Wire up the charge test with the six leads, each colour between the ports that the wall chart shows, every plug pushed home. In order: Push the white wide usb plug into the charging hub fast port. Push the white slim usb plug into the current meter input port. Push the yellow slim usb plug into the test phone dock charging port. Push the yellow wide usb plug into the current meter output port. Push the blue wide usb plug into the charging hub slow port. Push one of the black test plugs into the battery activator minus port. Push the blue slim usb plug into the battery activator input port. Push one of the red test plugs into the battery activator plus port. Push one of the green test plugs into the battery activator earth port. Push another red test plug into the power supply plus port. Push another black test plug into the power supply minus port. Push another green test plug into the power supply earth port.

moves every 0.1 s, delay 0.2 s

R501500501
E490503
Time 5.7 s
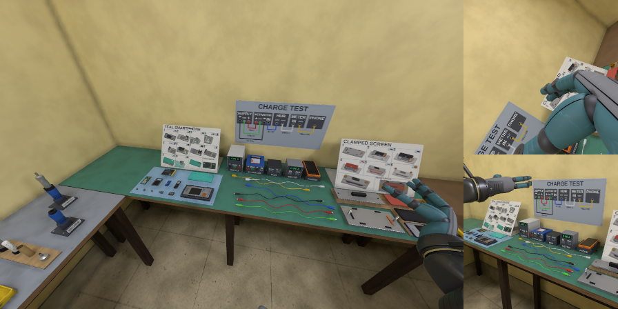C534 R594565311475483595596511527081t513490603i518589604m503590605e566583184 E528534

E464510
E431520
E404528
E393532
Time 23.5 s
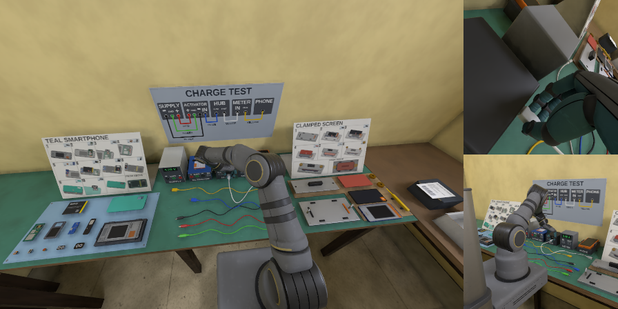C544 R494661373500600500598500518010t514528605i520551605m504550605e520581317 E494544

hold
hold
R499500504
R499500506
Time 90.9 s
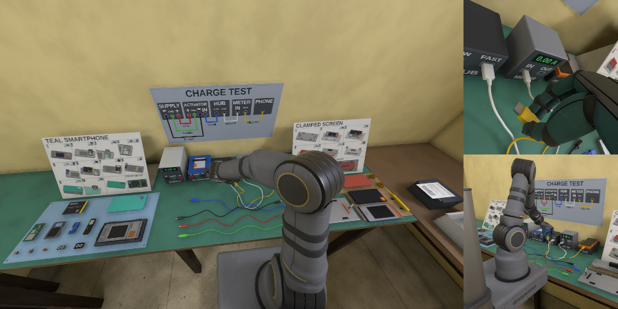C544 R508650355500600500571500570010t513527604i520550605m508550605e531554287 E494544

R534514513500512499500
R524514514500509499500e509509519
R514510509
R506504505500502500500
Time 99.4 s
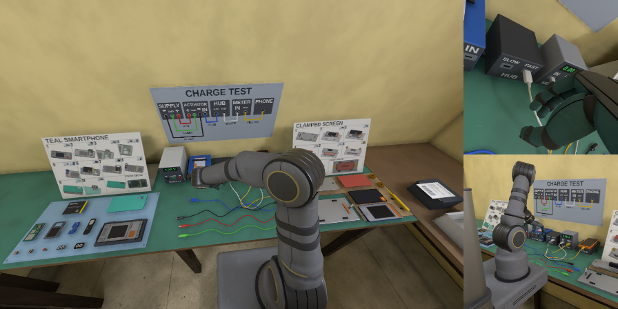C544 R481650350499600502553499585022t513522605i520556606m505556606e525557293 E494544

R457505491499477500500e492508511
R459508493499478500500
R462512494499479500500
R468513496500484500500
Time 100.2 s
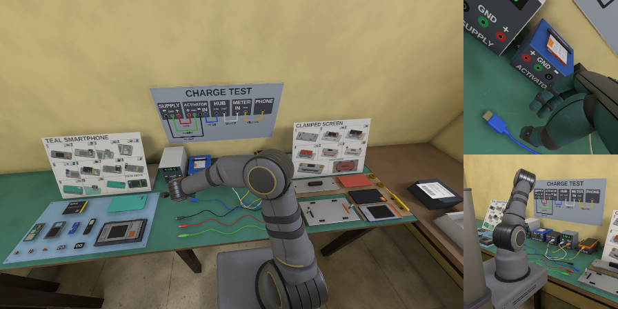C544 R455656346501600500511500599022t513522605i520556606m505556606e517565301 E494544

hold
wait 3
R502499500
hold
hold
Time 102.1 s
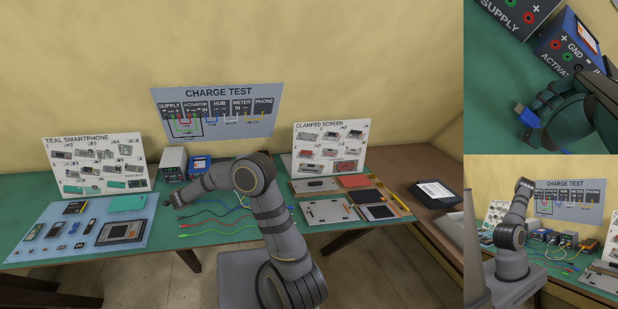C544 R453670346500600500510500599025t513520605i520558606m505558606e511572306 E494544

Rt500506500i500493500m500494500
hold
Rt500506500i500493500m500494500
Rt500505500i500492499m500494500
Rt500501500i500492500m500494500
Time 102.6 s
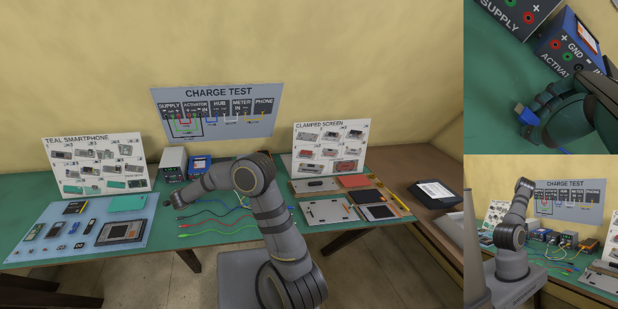C544 R453670346500600500510500599015t513525605i520553606m505553606e511572306 E494544

Rt500505498i499495498m500497498
Rt501517494i498492496m500494496
Rt503528488i497489494m499490494
Rt504529487i497487494m499488494
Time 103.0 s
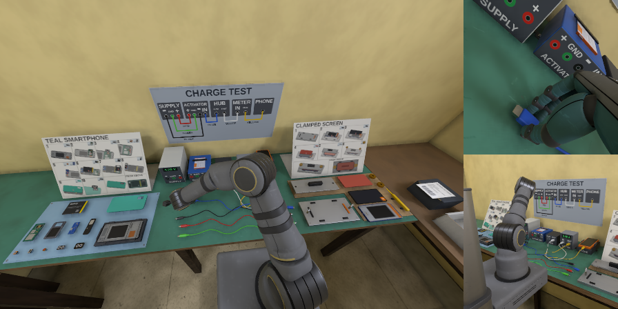C544 R453670346500600500510500599012t513525605i520549606m506550605e511572306 E494544

hold
Rt504527488i498486494
hold
hold
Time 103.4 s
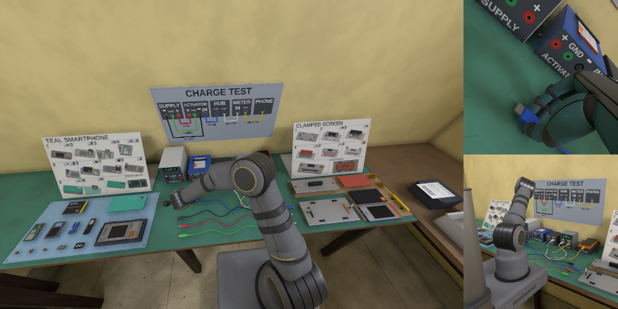C544 R453671346500600500510500599010t513527604i520550605m505550605e511572306 E494544

hold
Rt505527488
hold
hold
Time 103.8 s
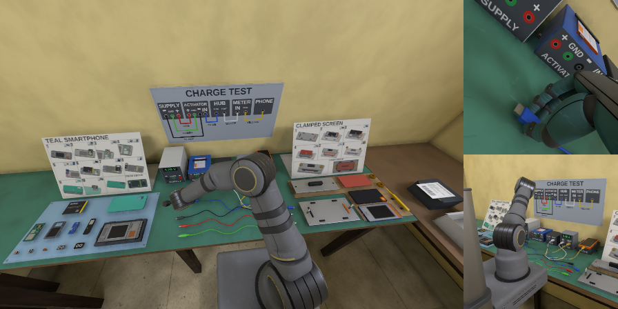C544 R453671346500600500510500599010t513527604i520549605m505550605e511572306 E494544

hold
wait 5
R503492502
R504484503e509493498
R507477505500505500500
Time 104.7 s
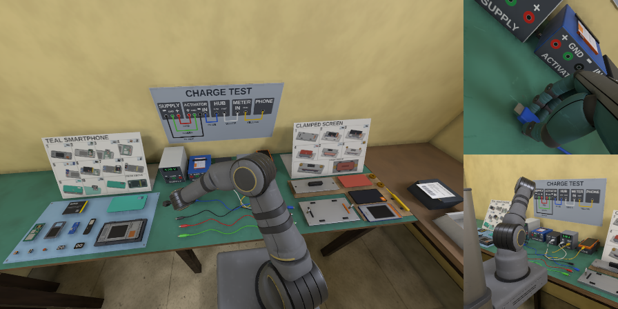C544 R453670346500600500510500599010t513527604i520550605m505550605e511572306 E494544

R510475506500510500500
R515475507500515500500
R519478508500518500500
R523483509500520500500
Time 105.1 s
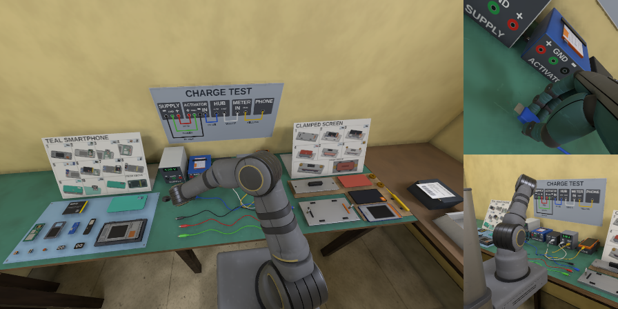C544 R455662348500600500518500598010t513527604i520550605m505550605e515568304 E494544

R525487509500521500500
R527492509500521500500
R528495508500521500500
R529498508500521499500
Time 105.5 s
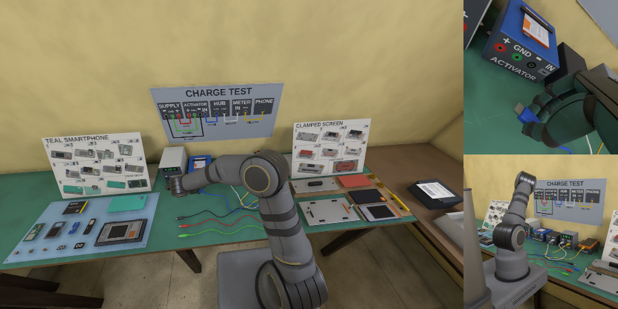C544 R464656351500600500543500590010t514527604i520550605m505550605e517566303 E494544

R529499508499521499500
R529500508499521500500
R529500508500521500500
R529500508500520500500e507503506
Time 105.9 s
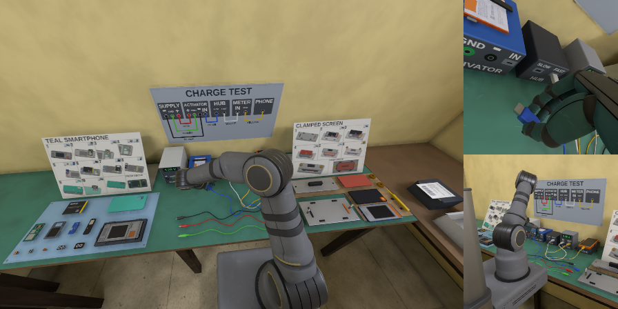C544 R474656354500600500566500576010t514527604i520550605m505550605e518566303 E494544

R526500507500518500500
R517500505500512500500
hold
R502500501
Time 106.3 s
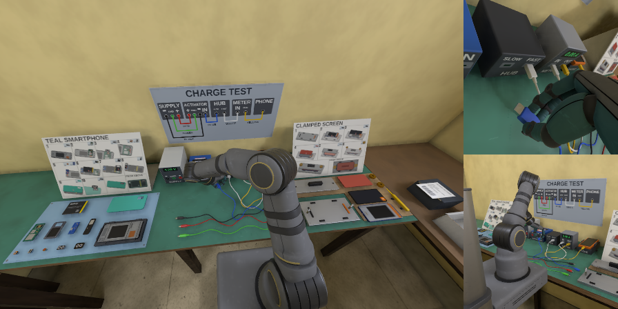C544 R484656356500600500582500557010t514527604i520550605m505550605e520566305 E494544

hold
hold
R501502505500507500500
R500505511500514500500
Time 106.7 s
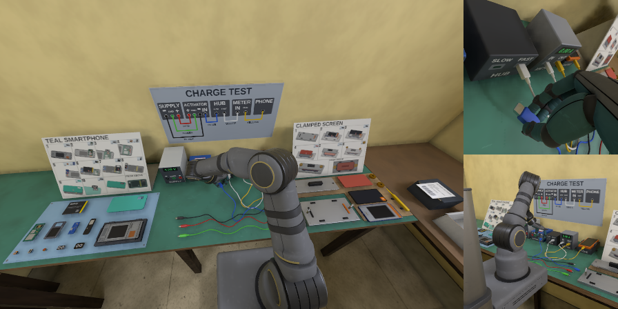C544 R485656357500600500584500555010t514527604i520550605m505550605e520566305 E494544

R500508515500519500500
R499508516500519500500
R500507515500519500500
R500507516500519500500
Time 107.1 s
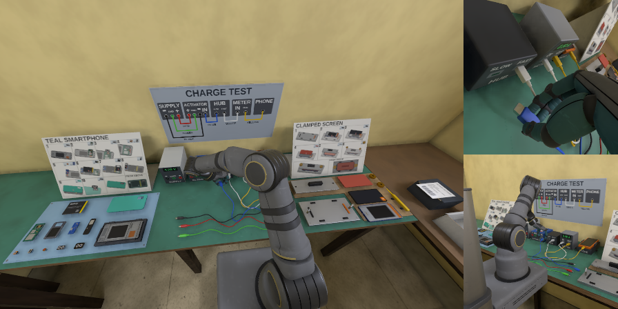C544 R485658361500600500593500536010t514527604i520550605m505550605e517573310 E494544

R500506516500518500500
R499505516500515500500
R500502515501509500500
R500501513
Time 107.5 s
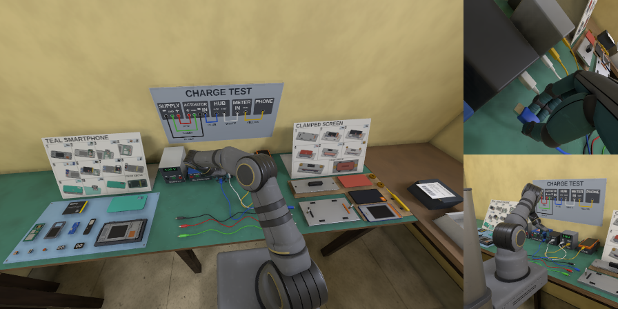C544 R484661367500600499599500514010t514527604i520550605m505550605e513581315 E494544

R500500509
R500500506
R500499504
R500498502
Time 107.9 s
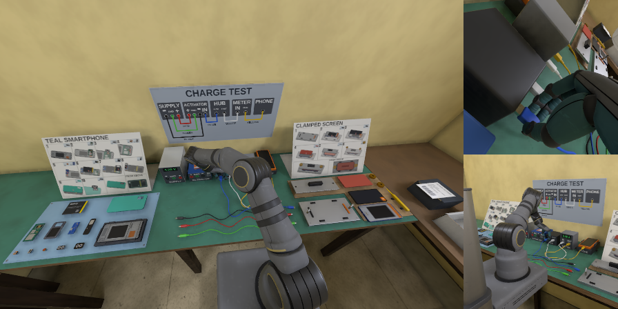C544 R484661371500600500599500511010t514527604i520550605m505550605e511585316 E494544

R501499501
R502501501
R501500501
R499499501
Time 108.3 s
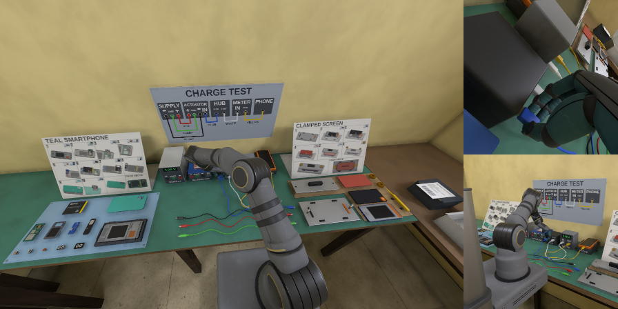C544 R484661372500600500599500511010t514527604i520550605m505550605e511585316 E494544

R499499501
R501501501
R501500502
R500499503
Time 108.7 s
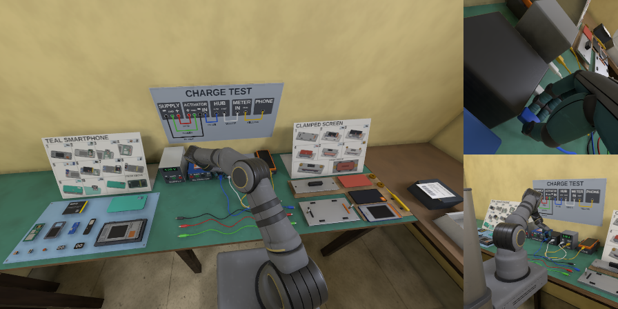C544 R484661372500600500599500511010t514527604i520550605m505550605e511586316 E494544

hold
hold
hold
R499499504
R499499506
